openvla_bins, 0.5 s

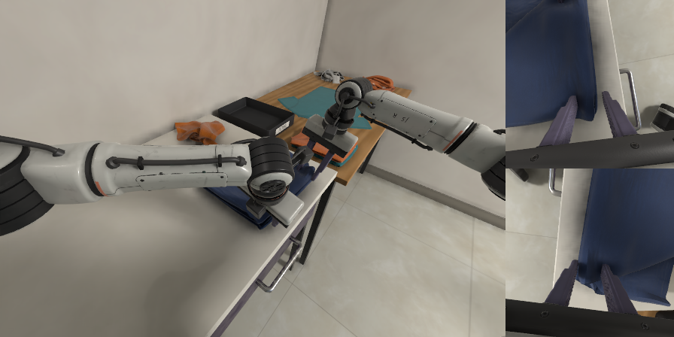R 172 8 632, -20 68 70, -74 -58 34, 42. L 36 114 508, 6 46 89, 74 57 -34, 46. Base. Head -14 41. Camera 1293, 0 -75 -66

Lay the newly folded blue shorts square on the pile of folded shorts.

124 125 130 141 119 138 72 124 125 131 139 119 138 75 128 128 128 128 128
